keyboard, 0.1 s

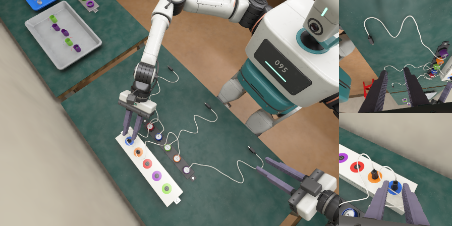R -167 690 148, -31 71 -63, -89 1 45, 30. L 314 626 25, -45 71 54, -77 0 -64, 36. Base. Camera 1562, -1 95 33, 100 1 0

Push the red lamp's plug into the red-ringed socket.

R> d4 r14 w15 e1 l1 L> a12 f2 w19
